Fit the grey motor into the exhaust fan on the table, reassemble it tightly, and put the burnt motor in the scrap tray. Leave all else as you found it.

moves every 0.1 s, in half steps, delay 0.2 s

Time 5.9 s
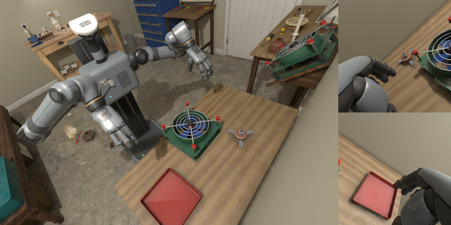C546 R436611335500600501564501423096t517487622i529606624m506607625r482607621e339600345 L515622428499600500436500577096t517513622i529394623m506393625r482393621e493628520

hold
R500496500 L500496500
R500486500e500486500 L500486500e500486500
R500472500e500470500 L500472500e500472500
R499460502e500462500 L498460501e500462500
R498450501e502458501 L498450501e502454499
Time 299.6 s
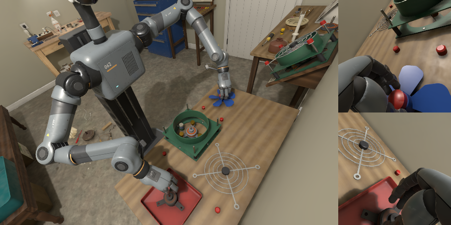C546 R466660303500600500592500460031t517523623i526571625m506571624r487540566e355618329 L549673435500600499498501600032t517476623i526427624m506426624r487460566e510564509

L499502502t503471490i499512497m500511496r500500497
Lt505458481i498520494m500517493
L500498500t505461482m500518493r500500497
L500496500t505462483i498522493m500521492r500500497
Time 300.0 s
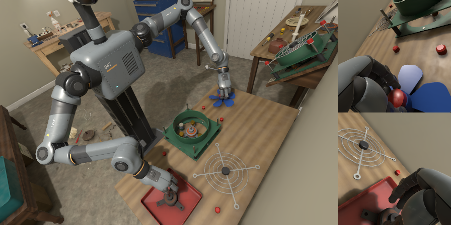C546 R466660303500600500592500460031t517523623i526571625m506571624r487540566e355618329 L549673435500600499498501600028t517473623i526429624m506429624r487460565e510564509

L500486500m500522491
L500478500t505464484i498521494m500521492r500500497
L498474499t506467487i498519495m500519493r500500497
L500476500t505470489i499517496m500517494
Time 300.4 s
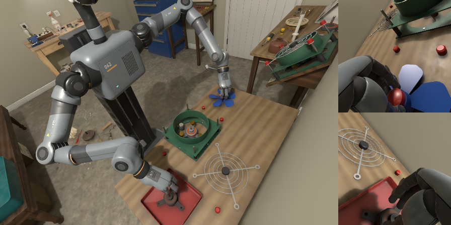C546 R466660303500600500592500460031t517523623i526571625m506571624r487540566e355618329 L549672435500600499498501600026t516472622i526430624m506428624r487460561e509564510

L500484500t505473490i499515496m500516494r500499498e498488499
Lt504476492i499514496m500514495
Lt504479494i499512497m500512496r500499499
Lt503480494r500499499
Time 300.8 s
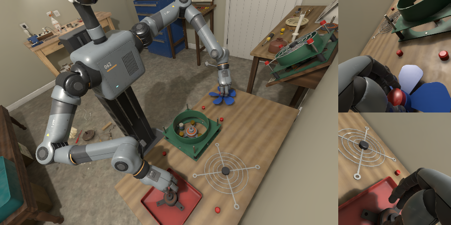C546 R466659303500600500592500460031t517523623i526571625m506571624r487540566e355618329 L549667435500600500498500600026t516472623i526430625m506428624r487459558e508561511

L499498498i499511497m500511496r500499499
L489488488r500499499
L476474474t503478493i499512497
L462456460t504475491i499513496m500513495
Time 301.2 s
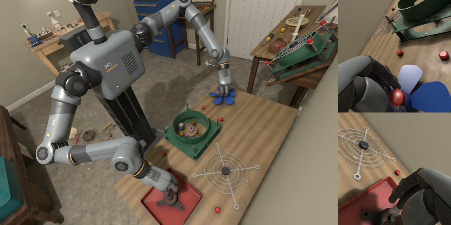C546 R466660303500600500592500460031t517523623i526571625m506571624r487540566e355618329 L549667434500600499498501600027t517473623i526430624m506429624r487458557e508561510

L453444449t504473490i499514496m500514495
L447438441t504472490
L445438440t504471489i499516496m500515494
L445440440e495476494
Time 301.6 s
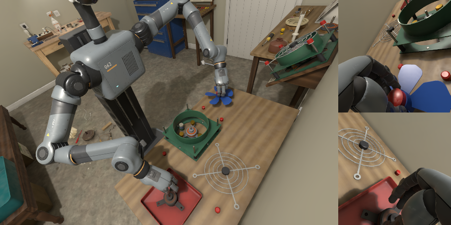C546 R466660303500600500592500460031t517523623i526571625m506571624r487540566e355618329 L542658426500600500498500600027t517473623i526430624m506429624r486457556e506556511

L445444438i499515496
L441450433t503473490
L437462430
L436478427t503474491i499514496m500514495
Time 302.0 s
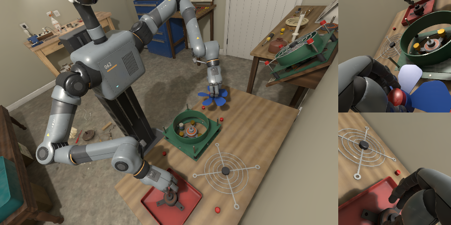C546 R466660303500600500592500460031t517523623i526571625m506571624r487540566e355618329 L530645413500600500498500600026t517472623i526430624m506429624r486457556e505551510

L435490425t503475491
L433496424
L432500426i499513497m500513495
L434506426
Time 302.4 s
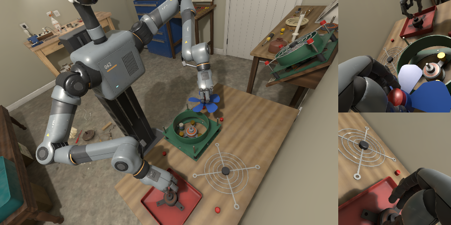C546 R466660303500600500592500460031t517523623i526571625m506571624r487540566e355618329 L513639395500600500498500600027t517473623i526430624m506429624r486457556e512552499

L439512430
L450524444e524532434
L462538458e518536445
L480544477t503476492
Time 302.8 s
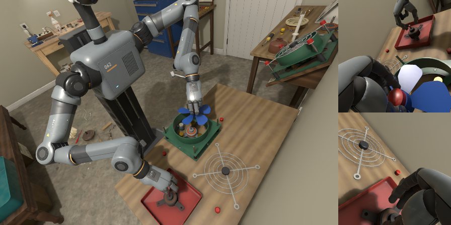C546 R466660303500600500592500460031t517523623i526571625m506571624r487540566e355618329 L500641381500600500498500600027t517472623i526430624m506429624r486457556e518557487

L492542491
L498526499
hold
hold
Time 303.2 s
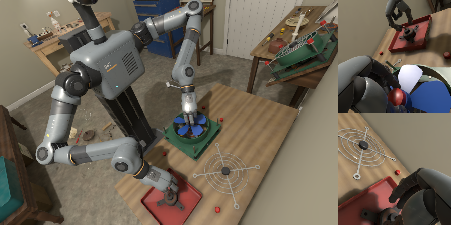C546 R466660303500600500592500460031t517523623i526571625m506571624r487540566e355618329 L495650375500600500498500600027t517473623i526430624m506429624r486457556e521565478

hold
L499502502499500498500
L499506502497500497500
L499506502495500496500
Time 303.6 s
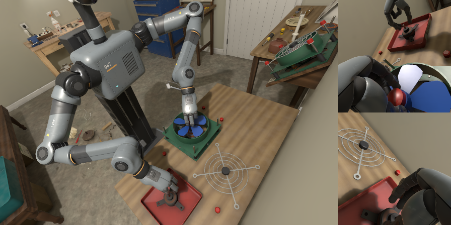C546 R466660303500600500592500460031t517523623i526571625m506571624r487540566e355618329 L495651375500600500498500600027t517473623i526430624m506429624r486457556e521566478

L499508502495500496500
L499516502
L500524500
L500528500
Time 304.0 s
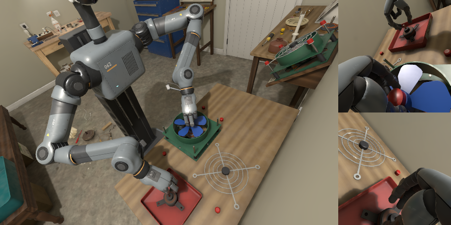C546 R466660303500600500592500460031t517523623i526571625m506571624r487540566e355618329 L494652375503600496498504600027t517473623i526430624m506429624r486457556e521569480

L502526501
L500520500
L500514500
L500508500
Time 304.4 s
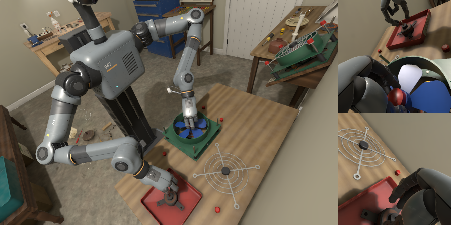C546 R466660303500600500592500460031t517523623i526571625m506571624r487540566e355618329 L495658375503600496498504600027t517473623i526430624m506429624r486457556e521574479

hold
hold
R506488502t500497500i500503500m500503500 Lt502482495i499510498m500510497
R515478504t500496500i500504500m500504500 L500498500t501494499i500503500m500504499
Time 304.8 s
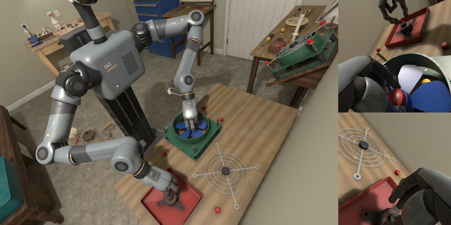C546 R466660303500600500592500460031t517523623i526571625m506571624r487540566e355618329 L495660375503600496498504600027t517473623i526430624m506429624r486457556e521576479

R531486509500504500500t500496500m500504500 L500496500t500501500i500499500m500499500
R548502514500510500500 Lt500501500i500499500m500498500
R570512518500514500500 L500496500t500501500i500498500m500498500
R585516523500514500500 L500494500t500501500i500498500m500498500
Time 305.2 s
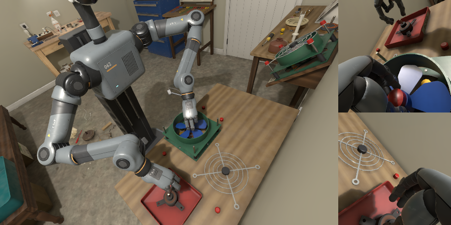C546 R469657304500600500591500459038t517520623i526574625m506574624r487540566e359618328 L494660375503600496498504600029t517474623i526429625m506428624r486457556e521575479

R592516527500514500500 L500478500t500507500i501494500m500495500r500501502
R592516527500514500500 L501460502t500511500i501493500m500493500r500501505
R590516526499514498500 L509450511t500508500i500496500m500495500r500502506e495450511
R590516526499514498500 L519450522502504501500m500499500r500502506e492440527
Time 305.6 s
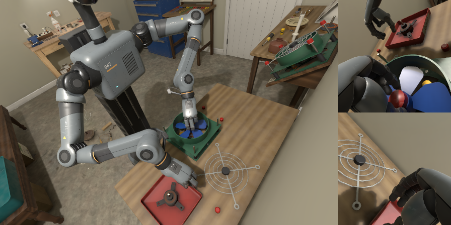C546 R490661310499600501586501448040t517519623i526575625m506575624r487540566e383626329 L495656375503600496498504600039t517479623i526424625m506423625r487458558e521572480

R592518527498516499500 L533468537502512501500r500501505e486440533
R590518526500516500500 L547488551504520501500e482442541
R584516525501514498500 L555496560504522501500r500500502e478438533
R579514523499512498500 L557498562503522503500e475422515
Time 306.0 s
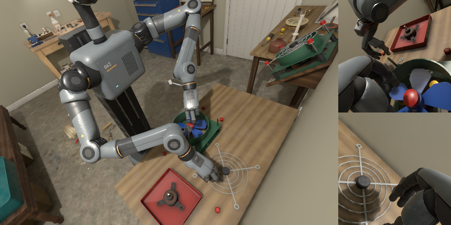C546 R510665315499600500579501439040t517519623i526575625m506575624r487540566e404627334 L500648381503600497504503600047t517485623i526421625m506421625r487460565e518559487

R558510515499508498500 L551498553503520503500r500500501e477424500
R533508508501506498500 L542500541502514501500e483448495
R520506504500504500500 L535502535502512499500e490486512
R517504505500504500500 L533500537504512499500e496520534
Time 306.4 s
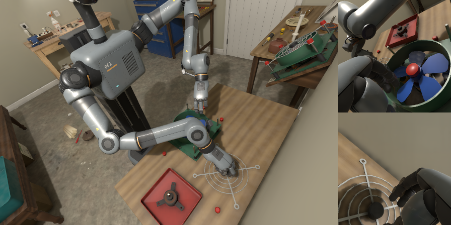C546 R524667320499600500574501433040t517519623i526575625m506575624r487540566e416625339 L512647393500600498518502598047t517485623i526421625m506421625r487460566e514547490

R513502504 L542506550504516501500
R507500504 L558516565504522501500
L564524573502524501500
L565530571500524500500
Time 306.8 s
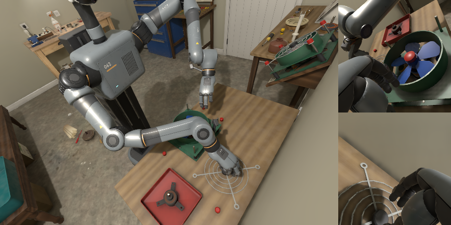C546 R528668320499600500572501431040t517519623i526575625m506575624r487540566e420623341 L522649403500600500530500595047t517485623i526421625m506421625r487460567e512552499

R499500498 L565534569501524498500
L563536569502524499500e507526498
L554530558502520501500e509520490
L540522541500514500500e506516493
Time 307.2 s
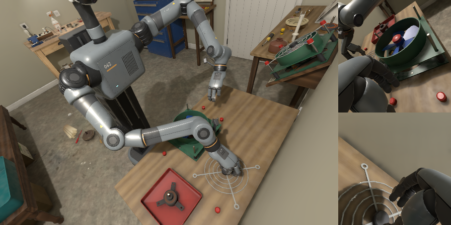C546 R528668320499600500572501431040t517519623i526575625m506575624r487540566e420624341 L536655419500600500547500589047t517485623i526421625m506421625r487460567e513559502

L524512526501510498500
L507504510
hold
hold
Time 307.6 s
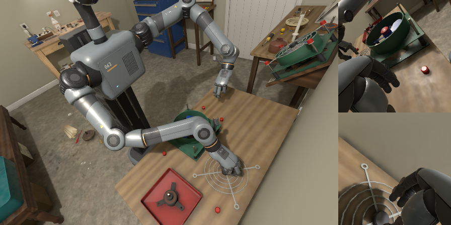C546 R529668320499600500572501431040t517519623i526575625m506575624r487540566e420624341 L544660427500600500555500584047t517485623i526421625m506421625r487460567e513562502

R500502500
R500516500
R498532501499498498500 L500500500
R498538501
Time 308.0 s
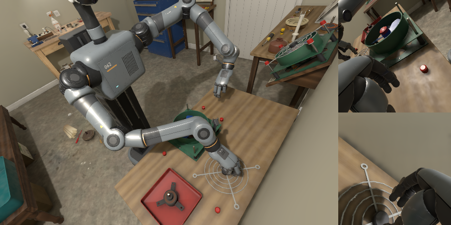C546 R528668320499600500572501431040t517519623i526575625m506575624r487540566e420624341 L544660427501600500555500583047t517485623i526421625m506421625r487460567e513562501

R498536499
R500530500
R500524500t500503500i500497500m500498500
R500512500t500506500i500495500m500492500
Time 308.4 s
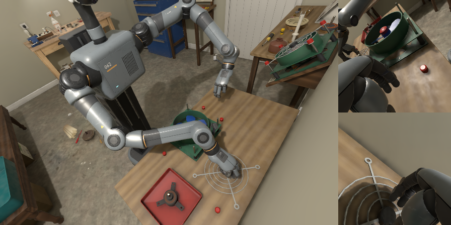C546 R528677320500600500573500432040t517519623i526575625m506575624r487540566e419626343 L544660427501600500555500583047t517485623i526421625m506421625r487460567e514562501

Ri500495500m500495500
R500502500i500495500m500495500
R500504500t500504500i500495500m500500501
Rt501514497i499493498m500493498r500500499
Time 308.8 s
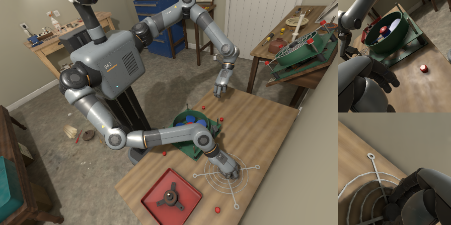C546 R528679320500600500573500432030t517523623i526570625m506570624r487540566e420626344 L544660427501600500555500583047t517485623i526421625m506421625r487460567e514562501

R498506499t503531490i499486496m500485494r500500497
Rt505542481i498480492m500479490
R499502498m500480491r500500497
R501492496t506542481i498479493m500478491r500500497
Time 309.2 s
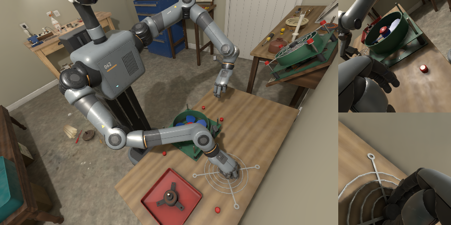C546 R528679321500600500573500432026t516525623i525567624m506568624r487540565e420626344 L544660427501600500555500583047t517485623i526421625m506421625r487460567e514562501

R501482498t506540482r500500497
R500472500t505534486i499483494m500481492r500500497
R498474499t504527491i499486496m500485494r500500497
R499482502t503519495i499490498m500489496
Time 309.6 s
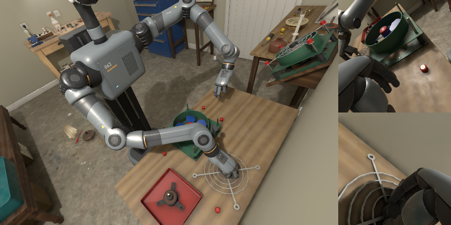C546 R528677320500600500573500432024t516527623i525567624m506568625r487540561e419626343 L544660427500600500555500583047t517485623i526421625m506421625r487460567e514562501

Rt503518495i499491497r500501497
R500498500t503517495i499491497m500490496r500501498
Rt502517496i499492498r500501499
R500494500t502523493i499489497m500488495r500502500
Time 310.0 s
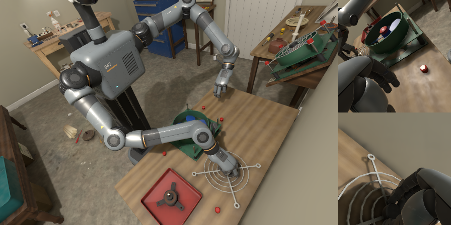C546 R528674320500600500573499432026t517525623i525567625m506568625r487541557e419626343 L544660427501600500555500583047t517485623i526421625m506421625r487460567e514562501

R500478500t503530490i499485496m500485494
R500456500t503531489m500484494e502486486
R499428502i499485496r500500499e504480480
R499410502t503530490
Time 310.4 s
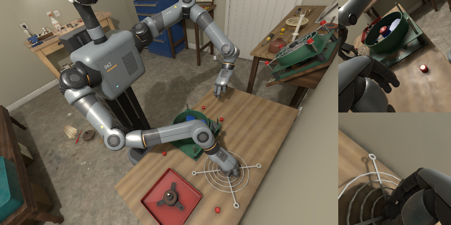C546 R528672320500600500573499432025t517525623i525567624m506568624r486543557e419625342 L544660427501600500555500583047t517485623i526421625m506421625r487460567e514562501

R499408504t503528491i499486496m500485494
R494420507t503526491i499487496
R484442525t503523493i499489497m500487496
R472464546t503521494i499490497m500489496
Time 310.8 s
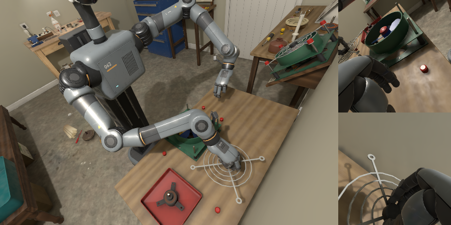C546 R528655321501600500573499432025t517526624i525567625m506568625r486543556e420621338 L544660427501600500555500583047t517485623i526421625m506421625r487460567e514561501

R459482567499502502500t502519495
R454494580t502518495i499491497e476528510
R449502587t502517496i499492498m500490497e473530513
R449502589500502500500t502519495i499491498m500490496e475530520
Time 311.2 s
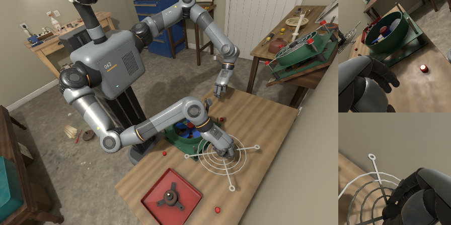C546 R521645332500600499572499431026t517525624i525567625m506568625r486543556e416625339 L544660427500600500555500583047t517485623i526421625m506421625r487460567e514562501

R449502589t502522493i499489497m500488495e479528523
R446502591501502502500e482528526
R446502591i499490497e486526527
R449502589e488524528
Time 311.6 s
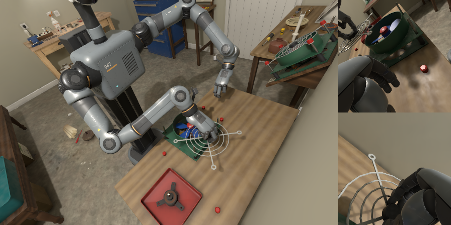C546 R511645349501600499572499430026t517525624i525567625m506568625r486543556e412630342 L544660427501600500555500583047t517485623i526421625m506421625r487460567e514561501

R454502580500502500500t502523493i499489497e490520526
R459502567
R471508548t502524493m500487495
R485514529
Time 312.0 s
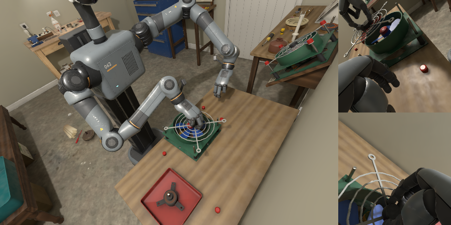C546 R499645370501600499571499429025t517525623i525567625m506568625r486543556e408636349 L544660427501600500555500583047t517485623i526421625m506421625r487460567e514561501

R494510513
hold
hold
hold
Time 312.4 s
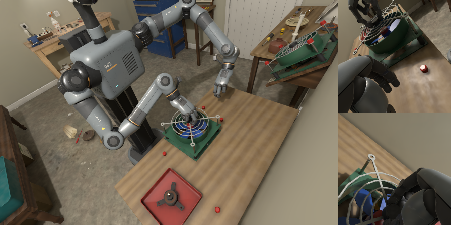C546 R496647375501600499570499429025t517525623i525567625m506568625r486543556e407637351 L544660427501600500555500583047t517485623i526421625m506421625r487460567e514561501

R500502500502498501500t502523493m500488495
R501504498
R499506496502498499500
R501506498502498499500
R500514500
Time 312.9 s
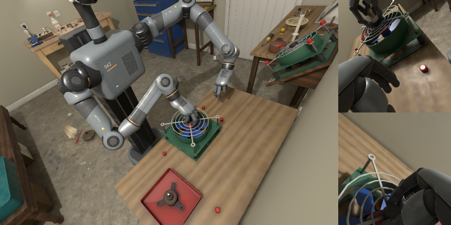C546 R496648375500600500571500430025t517525623i525567625m506568625r486543556e407637351 L544660427501600500555500583047t517485623i526421625m506421625r487460567e514561501

R500522500
R498522499
R498518499
R500510500
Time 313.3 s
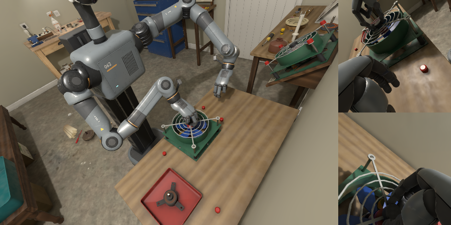C546 R496651375501600501572500430025t517525623i525567625m506568625r486543556e405638351 L544660427501600500555500583047t517485623i526421625m506421625r487460567e514561501

hold
hold
Rt502519495i499492498m500490497 L485506496t500497500i500503500m500503500
R500502500t501506499i500497499m500497499 L464510489t500495500i499505500m500505500
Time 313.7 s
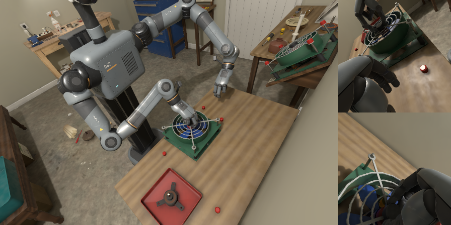C546 R496653375501600501572500430025t517525623i525567625m506568624r486543556e404638351 L544660427501600500555500583047t517485623i526421625m506421625r487460567e514561501

Rt500499500i500501500m500501500 L440516484i499505500m500505500
R500500500t500499500i500501500m500501500 L425520480t500496500i499506500m500505500
Rt500499500i500502500m500502500 L417522478t500497500m500505500
R500494500t500498500i500502500m500502500 L419522478t500497500m500503500e498492499
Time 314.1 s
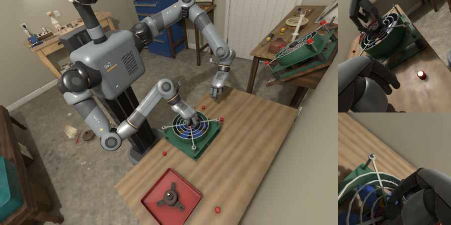C546 R496653375501600501572500430028t517523624i525568625m506569625r486543556e404638351 L534662425501600500555500583038t517481623i526426625m506426625r487460567e513561503

R498478499t500495500i501506500m500506500r500499502 L434518483t500497499i500503499e502492492
R495460496500498500500t500500499i500501500m500501500r500499504 L456510487t501485497i499508498m500507498r500500498
R483458487500484500500t500502500i500499500m500498500r500499505 L477506493t500499500i500501500m500501500r500499500
R469468476499468502500r500499505 Lt500492499i500504500m500505499r500500499
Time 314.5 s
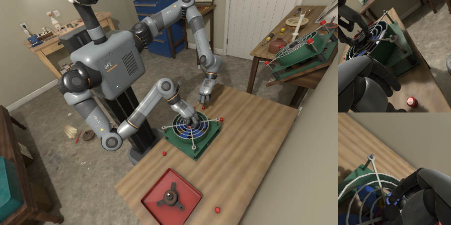C546 R496651375501600501572500430034t517521624i526571625m506572625r486542556e405638351 L520666421501600500555499583031t517478623i526430625m506430625r487460567e513560503

R452482463499450502500r500499505e428484441 Lt499506502i500496501m500497501r500500501
R437494452498436501500t500501500r500499505e394476429
R426502445498428501500 L498498499m500496501
R425506445499422502500 Li500498500
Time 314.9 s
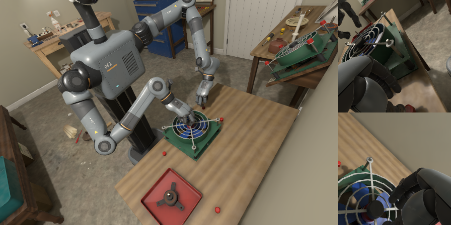C546 R488644368500600501589500455031t517523624i526570625m506570625r487540564e390634339 L517667420501600500555500583023t517472623i525433624m506433624r487460566e513560502

R423508444502420501500r500500501
R423508442502420501500
R430508446500426500500
R443512454500436500500e441440483
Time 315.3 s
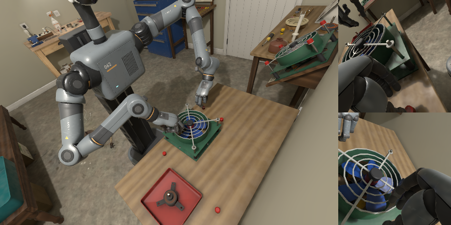C546 R471646356499600500599501513030t517523624i526570625m506570625r487540566e361621328 L516667420501600500555500583029t517476624i526430625m506430625r487460567e513560502

R454528464502450501500e462464495
R463546470502462501500e474482503
R477566481499480502500
R490576491499494502500
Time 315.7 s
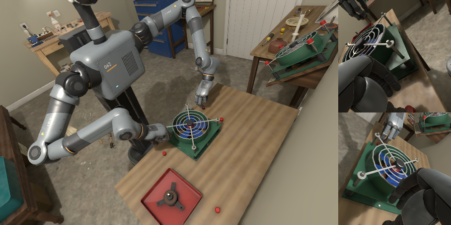C546 R459650347501600500584500555030t517523624i526570625m506570625r487540567e351611326 L516667420501600500555500583030t516476624i526430625m506430625r487460567e513560502

R499570498
R500554500
R500528500
hold
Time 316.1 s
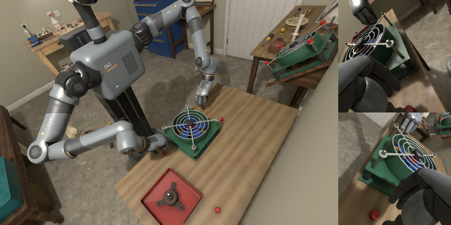C546 R457664345500600500580500560030t517523624i526570625m506570625r487540567e350614329 L516667420501600500555500583030t516476624i526430625m506430625r487460567e513560502

R500500500
hold
R499502502 L500504500
R501512511 L506518502
R503524520 L510532503
